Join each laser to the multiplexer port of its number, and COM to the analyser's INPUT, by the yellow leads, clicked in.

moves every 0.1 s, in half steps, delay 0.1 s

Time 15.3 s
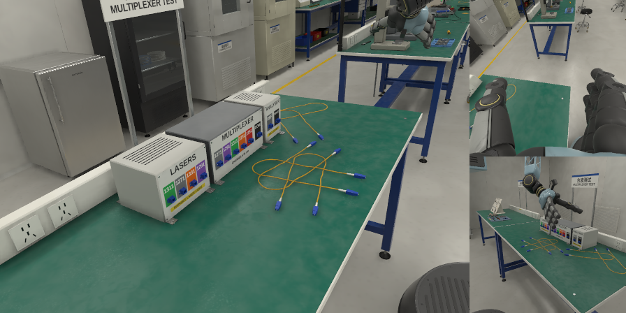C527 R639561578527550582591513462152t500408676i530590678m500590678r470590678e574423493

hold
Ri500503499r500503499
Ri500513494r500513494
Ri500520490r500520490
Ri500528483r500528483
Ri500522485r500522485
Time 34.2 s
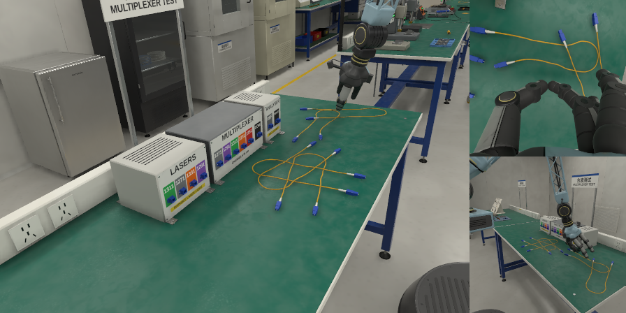C527 R586627579476594525542487590000t500489674i530603673m500508677r470603673e632453536

R408562464493480512500t500495501m500504502
R418560480495484509500
R439548492t500497501m500500501r500506495
R463534501
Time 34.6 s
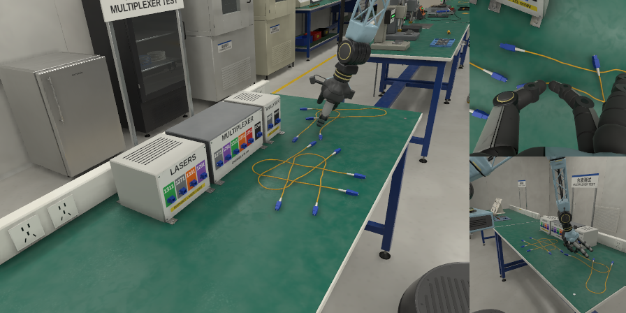C527 R569639574468593518532493594004t500485675i530624657m500512679r470624658e628465544

R483516505500500503500t500500501m500498500
Rt500500499m500494497
Rt500515492i500497503m500473485r500495505
Rt500528484i500493506m500457470r500493506
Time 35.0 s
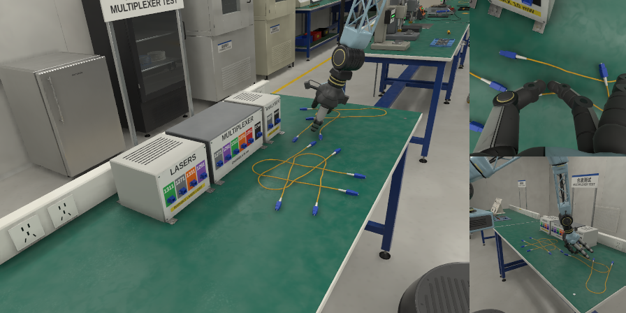C527 R567641575467593518532493594000t500486674i530624657m500505676r470624657e627468546

Rt500531481i500492507m500457465r500493506
R496500502t500524486i500492506m500464474r500492506
R489500504t500518490i500492506m500471481r500492506
R478498508t500512493i500492506m500479487r500492506
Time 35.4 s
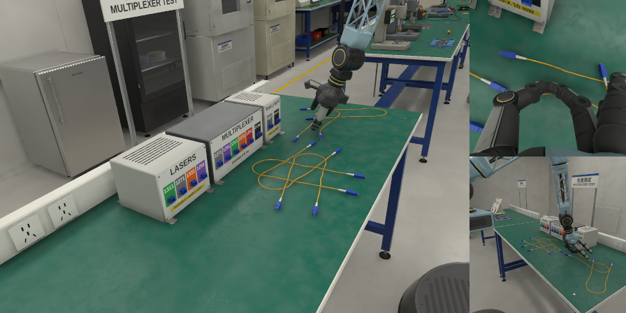C527 R566641575467593518532493594000t500487673i530614666m500504675r470614665e627468546

R467498512499500502500t500507496i500492505m500487492r500492505
R460498514t500501498i500492505m500496497r500492505
R460500514t500495501i500492505m500505502r500492505
R466500511t500494501i500493504m500507502r500492505
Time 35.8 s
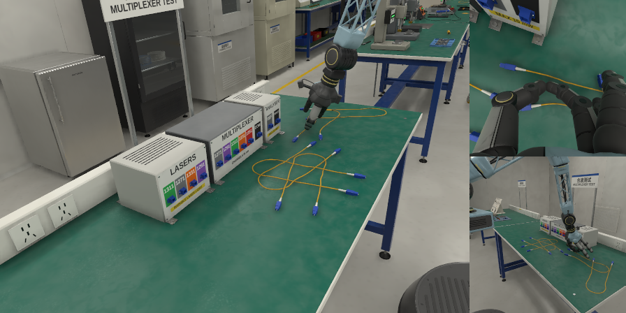C527 R559641578467593517532494594000t500485673i530605672m500505675r470605672e623470544

R474502507502500501500i500499500m500506502r500497501
R488502506t500505498i500505496m500492496r500503497
R495500503t500521491i500505496m500469482
Rt500533482i500500499m500455466r500502499
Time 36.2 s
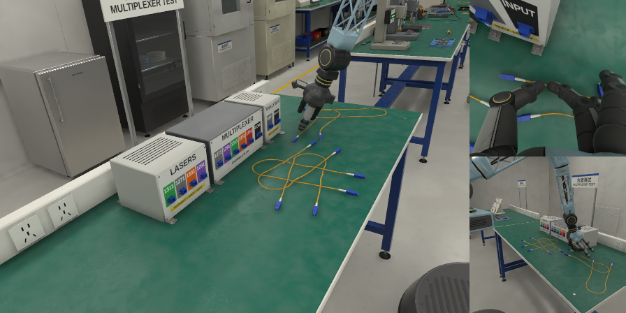C527 R556641579466592518532493594000t500485672i530605671m500503674r470604671e621471544

Rt500527485i500492504m500463472r500493504
R500500500t500521488i500491504m500470479
Rt500515492i500491504m500477485r500491504
Rt500509495i500491504m500484491r500491504
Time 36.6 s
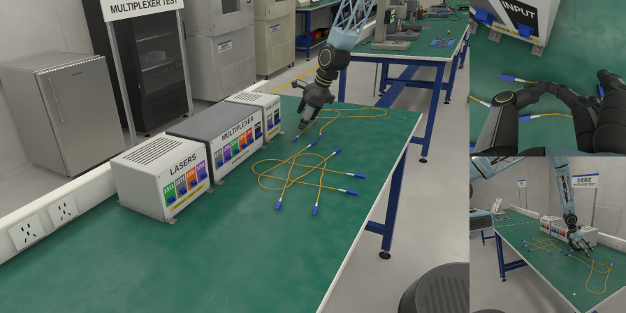C527 R555641579466592518532493594000t500487672i530597675m500503673r470597675e621471544

Rt500503498i500491504m500493496r500491504
Rt500497500i500491503m500501500r500491503
R500504500t500493502i500493503m500509504r500492503
R500508500500502500500i500506498r500505498
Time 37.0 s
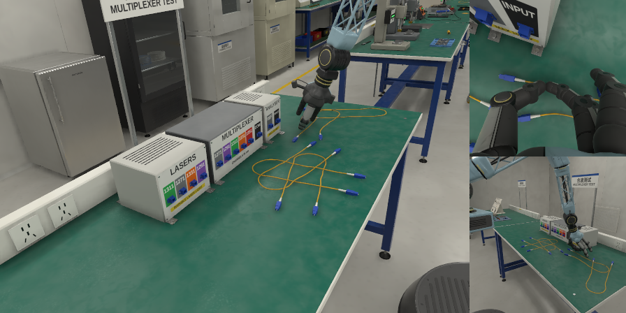C527 R555641579466592518532493594000t500483672i530586679m500506675r470586679e621471544

R500510500t500499501i500515494m500501501r500515494
R500510500t500516493i500518492m500475486r500519492
R500510500t500530485i500511495m500457470r500511494
R500510500t500531482i500501500m500459467r500501499
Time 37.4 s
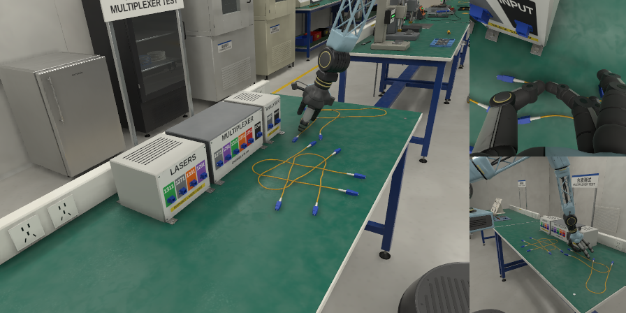C527 R555643579466592518533493594000t500486672i530603672m500502673r470603673e620473544

R498510499t500525486i500491504m500466475r500493503
R501510498t500519489i500491504m500473481r500491504
R500510500t500513493i500491504m500480487r500491504
R500510500t500521488i500491504m500469478r500491504
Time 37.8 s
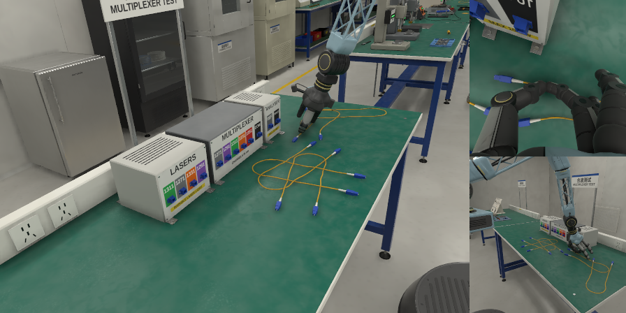C527 R555645579467592519533493594000t500486671i530595676m500503673r470598674e620475545

R500498500t500528484i500495502m500461470r500493503
R500498500i500499500m500460470r500494503
Rt500529485i500503499r500496502
Ri500504499m500459470r500499501
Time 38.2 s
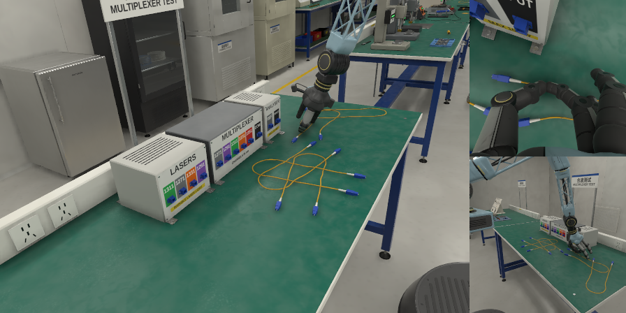C527 R555645579467592519533493594000t500487671i530591678m500503673r470595676e619474544

Rt500529485i500503499
Rt500529484m500458469
Rm500457468r500499500
Rt500529484
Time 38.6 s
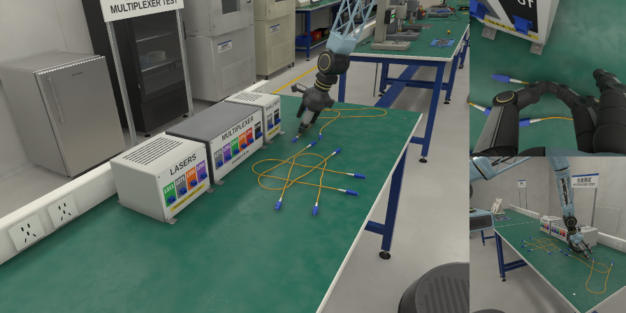C527 R555645579467592519533493594000t500488672i530594677m500504674r470595676e619474544

Ri500501500
Rt500530483m500456467
hold
hold
R506502502
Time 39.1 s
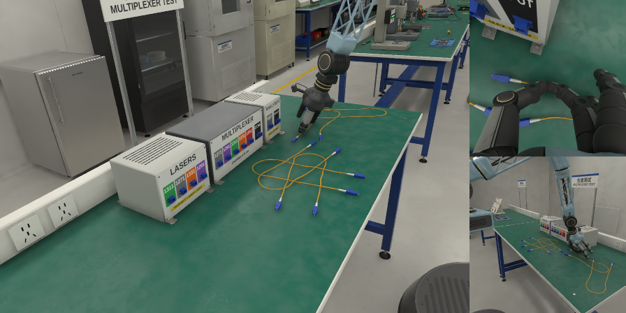C527 R555645579467592519533493594000t500488672i530595677m500504674r470595676e619474544

R514502509
R526502516
R535502521
R545502527
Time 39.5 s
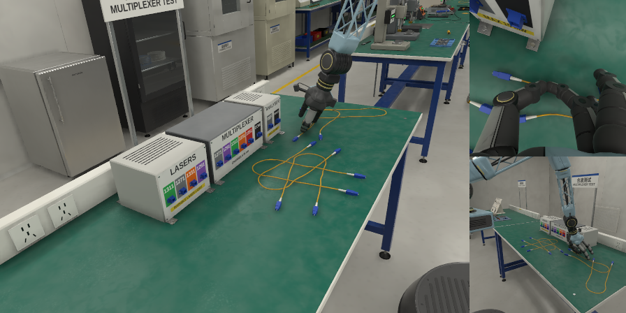C527 R559645581467592519533493594000t500488673i530595677m500504674r470595676e623474547

R551502529
R550502530
R545502527
R533502519
